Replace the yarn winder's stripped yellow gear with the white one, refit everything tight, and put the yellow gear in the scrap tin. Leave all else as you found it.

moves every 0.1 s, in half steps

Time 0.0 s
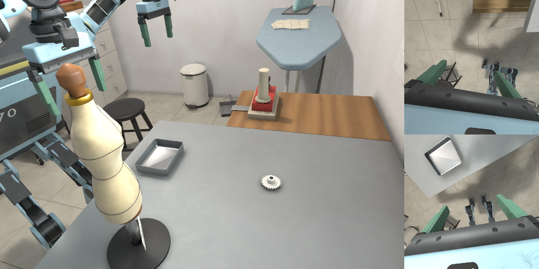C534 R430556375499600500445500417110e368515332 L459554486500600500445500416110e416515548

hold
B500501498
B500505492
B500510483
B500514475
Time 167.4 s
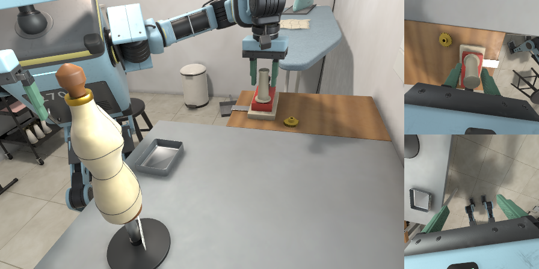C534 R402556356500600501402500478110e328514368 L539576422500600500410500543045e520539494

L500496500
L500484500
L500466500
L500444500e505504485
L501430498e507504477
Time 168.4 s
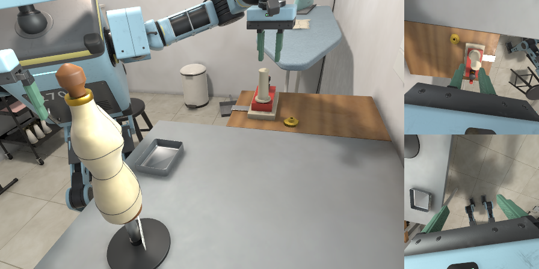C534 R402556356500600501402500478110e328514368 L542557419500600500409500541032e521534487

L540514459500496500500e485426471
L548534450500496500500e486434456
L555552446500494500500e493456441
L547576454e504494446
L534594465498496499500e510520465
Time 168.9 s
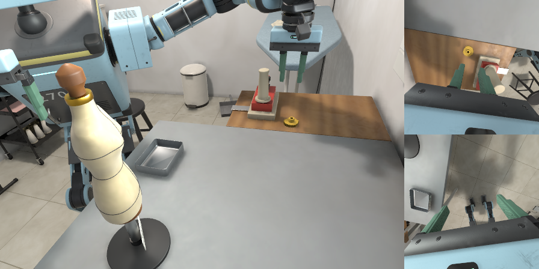C534 R402556356500600501402500478110e328514368 L554570405500600501408499538032e518521475

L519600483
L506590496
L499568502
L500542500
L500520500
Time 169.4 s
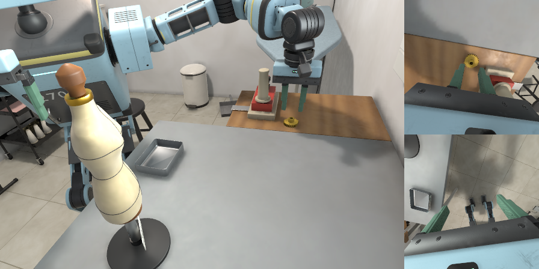C534 R402556356500600501402500478110e328514368 L556588404500600500407500537032e521528473

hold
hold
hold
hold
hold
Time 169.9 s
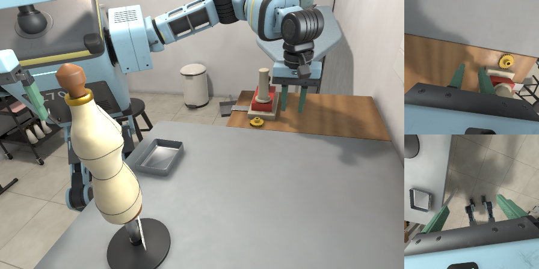C534 R402556356500600501402500478110e328514368 L555589404500600500407500537032e521529473

L496498498503498499500
L488498497504494500500
L478496494509488500500
L469494492512480499500
L459492489516476499500
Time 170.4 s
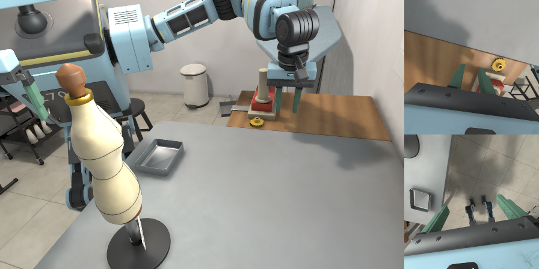C534 R402556356500600501402500478110e328514368 L550588403500600507404498526032e520525470

L452492490518472500500
L449494495519470498500
L446498505517470497500
L450502512515474496500
L457504515512478497500e489478495
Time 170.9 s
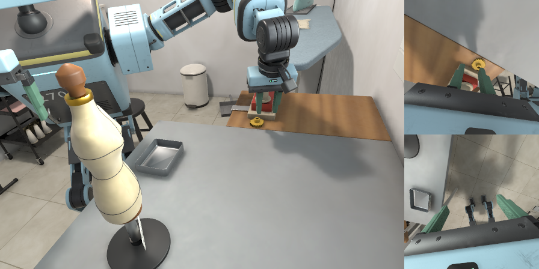C534 R402556356500600501402500478110e328514368 L536587403499597523400499501032e517518464

L469504514508484497500e492484498
L482502509505490498500
L491500505
L497500501
hold
hold
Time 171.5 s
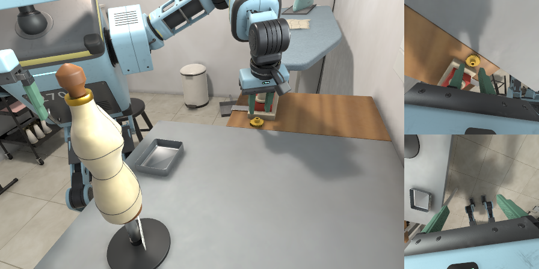C534 R402556356500600501402500478110e328514368 L533588405499596526400500494032e516515463

L497508501
L495518502
L495528506
L498534508
L498530508
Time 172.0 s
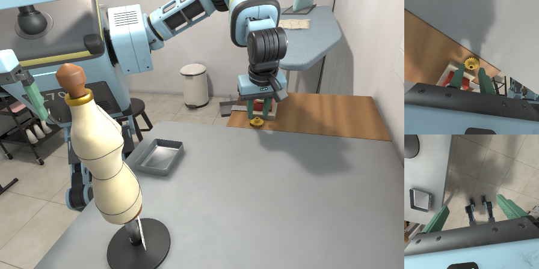C534 R402556356500600501402500478110e328514368 L532593406499596526400500494032e517518464

L499520506
hold
L500502500
L500500500500500500478
hold
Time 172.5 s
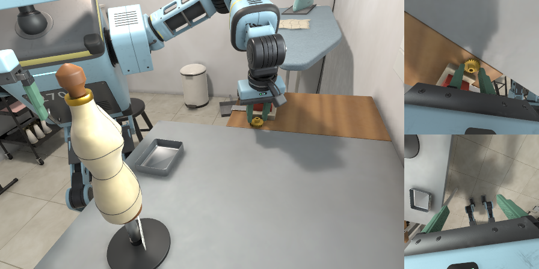C534 R402556356500600501402500478110e328514368 L532596407498596526400500494032e517519464

hold
hold
hold
hold
L500488496
L498476490
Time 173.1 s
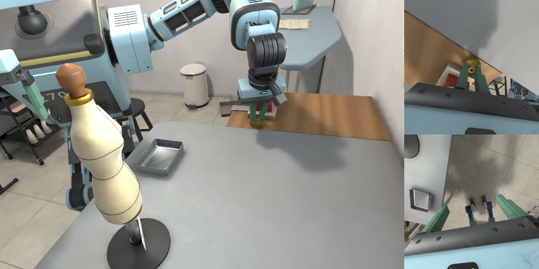C534 R402556356500600501402500478110e328514368 L532594406498596526400500494015e517518464

L492460479
L482450467
L462448455
L440454449498498499500
L418470454
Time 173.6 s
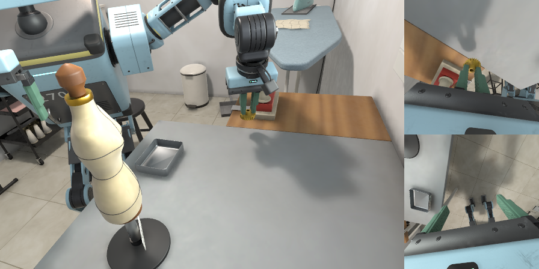C534 R402556356500600501402500478110e328514368 L521582396499597526400500494015e513511457

L404486460
L398494462e471468459
L398496462e470472457
L398496462e479490457
L400498463e488504456
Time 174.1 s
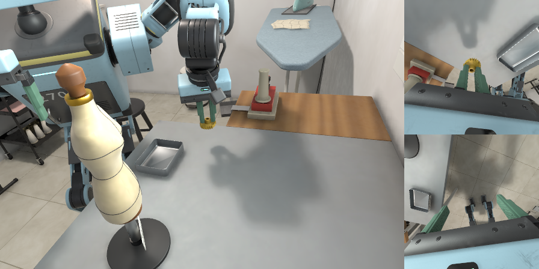C534 R402556356500600501402500478110e328514368 L496581387499597526400501494015e506505446

L398496462e491514454
L400496463e493522450
L410496466e493526450
L422496469e490522455
L443498479e490516466
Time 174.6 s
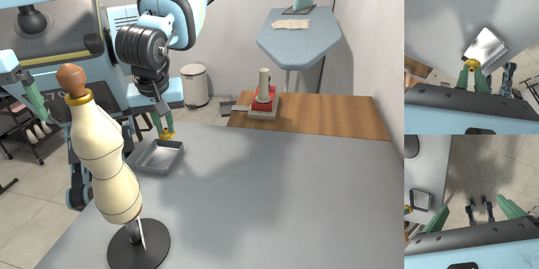C534 R402556356500600501402500478110e328514368 L469580377499597526400500494015e503509433

L466500488e494510480
L485500495e498506490
L496500498
hold
hold
L500508500
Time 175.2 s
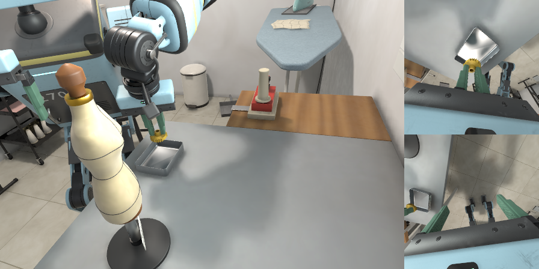C534 R402556356500600501402500478110e328514368 L466580376498597526400500494015e502511430

L498518504
L496536505
L493548505
L496550505
L498546504e509526491
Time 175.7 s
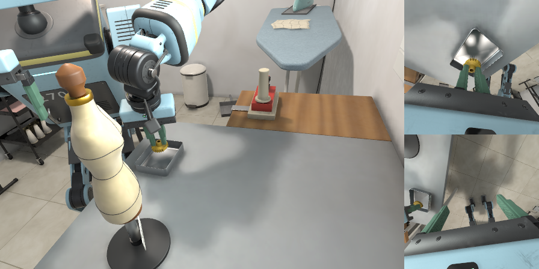C534 R402556356500600501402500478110e328514368 L465589377498597526400500494015e502514428

L499532502e511528492
L500520500e511524496
L498512499
L500512500
hold
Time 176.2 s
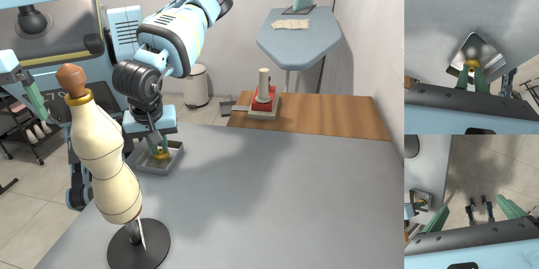C534 R402556356500600501402500478110e328514368 L465595377498597526400500494015e504519427

L500502500
hold
hold
L500502500500500500514
hold
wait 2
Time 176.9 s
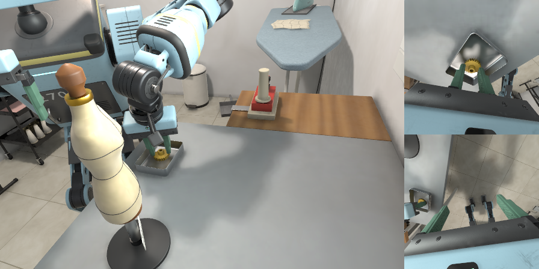C534 R402556356500600501402500478110e328514368 L465596377498597526400500494029e504519427

L500494500
L500486500
L500470500
L500452500
L496436509494500499531
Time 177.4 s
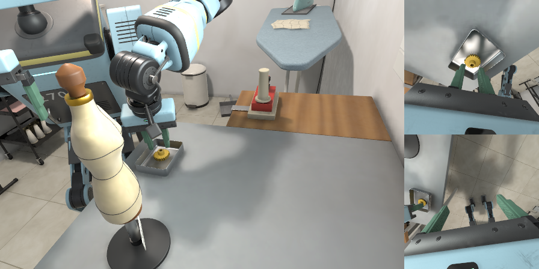C534 R402556356500600501402500478110e328514368 L465589378498597526400500494029e504516428

L491426523487500498500
L489424537483500498500
L486426547479500499500
L484434548476500499500e524490574
L486446542479500499500
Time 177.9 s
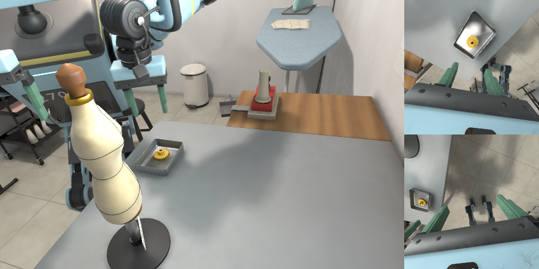C534 R402556356500600501402500478110e328514368 L462570387500600508400500494060e509510445

L492460531485500499500
L493472519491500500500
L495486511496500500500
hold
L500500500
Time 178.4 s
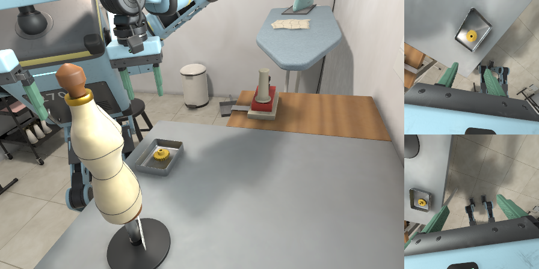C534 R402556356500600501402500478110e328514368 L461563393500600500400500494060e511509453

hold
hold
hold
hold
hold
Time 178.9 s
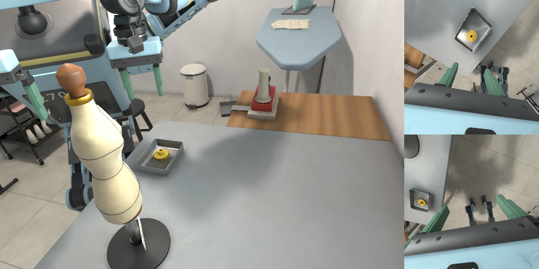C534 R402556356500600501402500478110e328514368 L461563393500600500400500494060e510509452

hold
hold
hold
hold
hold
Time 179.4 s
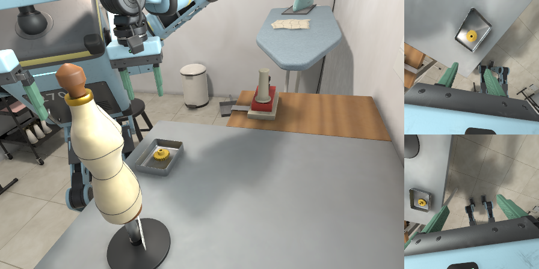C534 R402556356500600501402500478110e328514368 L461563392500600500400500494060e510509452

done
